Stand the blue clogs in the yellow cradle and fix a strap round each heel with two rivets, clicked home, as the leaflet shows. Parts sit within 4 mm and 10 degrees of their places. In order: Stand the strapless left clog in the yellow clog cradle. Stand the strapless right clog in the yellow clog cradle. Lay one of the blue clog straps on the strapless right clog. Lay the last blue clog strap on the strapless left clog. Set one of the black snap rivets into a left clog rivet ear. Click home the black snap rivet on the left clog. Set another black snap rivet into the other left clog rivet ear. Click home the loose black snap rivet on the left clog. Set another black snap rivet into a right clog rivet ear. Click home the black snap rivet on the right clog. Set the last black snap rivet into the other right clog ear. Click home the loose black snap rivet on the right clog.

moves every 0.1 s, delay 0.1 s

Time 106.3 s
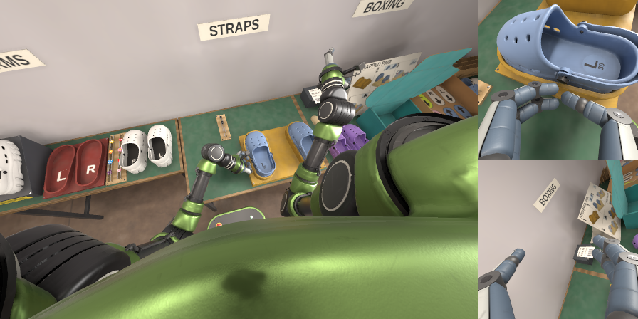C566 R590598382552527581559558444105t500438645i512560647m488560647e552651266 L510682326548576544553515417001t500512629i512492631m488495630e445651235

L504500500t500495500i500503500
L506502500t500498499i500502499m500501500
L507504501t500493495i500506496m500506497
L510506501t500488490i500511494m500511494
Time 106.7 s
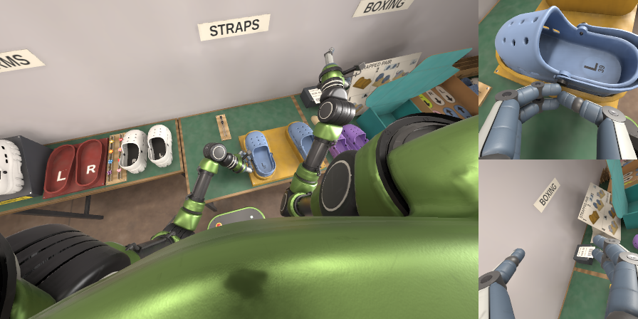C566 R590597382552526581559558444105t500438645i512560647m488560647e553651266 L512682326548576544553515417000t500507629i512495630m488496630e445651237

L512507501500500500500t500484487i500515492m500514491
L513507502t500489492i500510497m500510494
L512506502t500494496i500506499m500505496
L511504502t500499500i500502503m500501499
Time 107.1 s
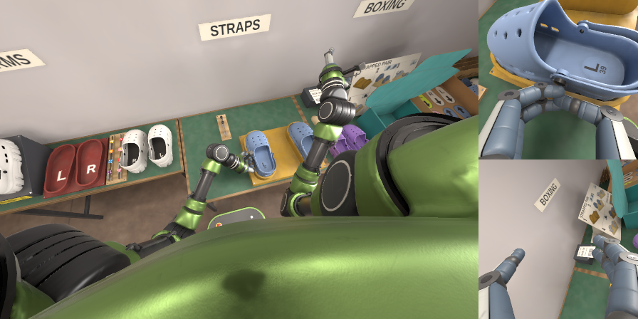C566 R590597382552526582559558444105t500438645i512560647m488560647e553651266 L515685327548576544554515417000t500502625i512499624m488500628e446651237

L510504501t500503502i500499505m500498501
L506503501t500505503i500497506m500497502
L501503500
L496502499
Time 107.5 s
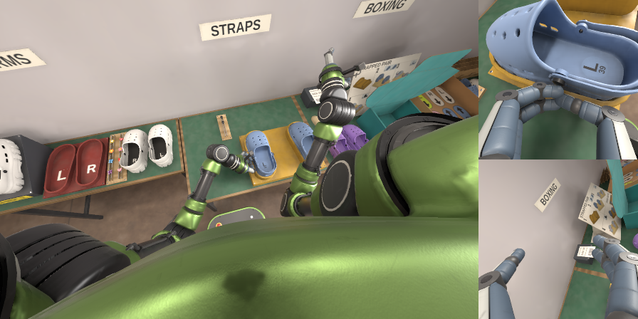C566 R590597383552526582559558444105t500438645i512560647m488560647e554651267 L515685327549575544554514417000t500505626i512498625m488497630e447651238

L492500498t500503502
L491496497
L491493497
L492491497t500497498i500502499m500503498
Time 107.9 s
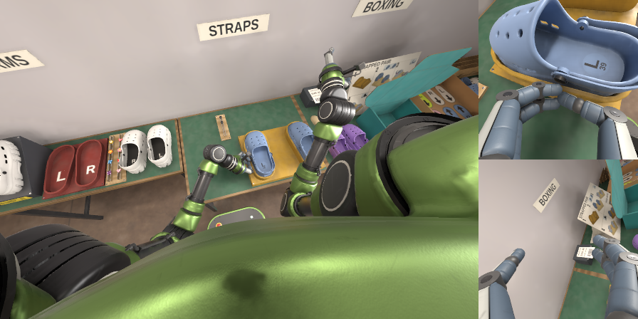C566 R590598382552527581559558444105t500438645i512560647m488560647e552651266 L511685326548576544553515417000t500508628i512496630m488496630e444651236

L494491498t500490493i500508495m500508495
L497494498t500484488i500513491m500513491
Lt500487490i500511493m500511493
Lt500493495i500506496m500507496
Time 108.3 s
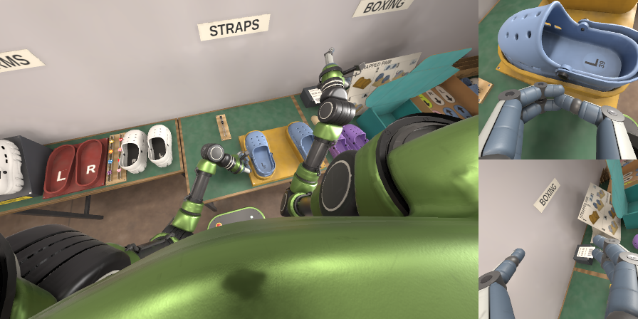C566 R590597382552526581559558444105t500438645i512560647m488560647e553651266 L509682325548576544554515417000t500502624i512500628m488500628e445651235

Lt500498499i500502499m500503499
Lt500502501i500499500m500499500
Lt500505503i500497502m500497502
Lt500505503i500497502m500497502
hold
Rt500498500i500502500m500502500 Lt500502501m500498500
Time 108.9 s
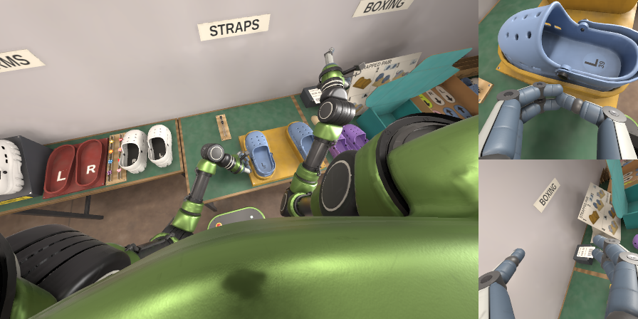C566 R590597382552526581559558444105t500438645i512560647m488560647e552651266 L509682325548576544553515417000t500506626i512497630m488497630e444651235

Rt500494501i500507501m500506501 Lm500500499
Rt500489501i500511501m500511501 Lt500499500i500501500
Rt500489500i500511500m500511500
hold
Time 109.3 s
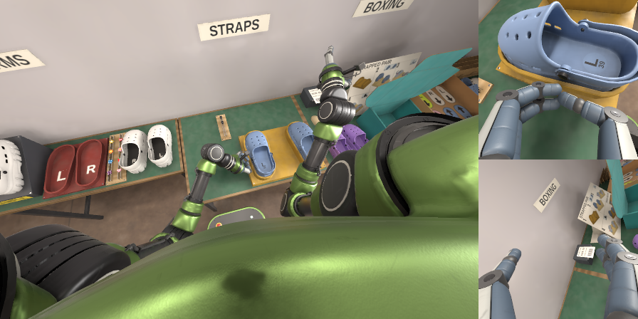C566 R590597382552526581559558444123t500430646i512570647m488570647e552651266 L509682325548576544553515417000t500508628i512496630m488496630e444651235

hold
Lm500501500
Lt500498501
R498500499500500499500t500505500i500495500m500496500 L499497499t500496498i500503498m500503498
R492504501497499494500t500512500i500488500m500488500 L495486498t500489493i500509494m500509494
R484510503493497488500t500512500i500489500 L490473497t500488491i500510493m500510493
R475516505489496481500t500511499i500490499m500490499 L481463494500498499500t500493495i500506496m500506496
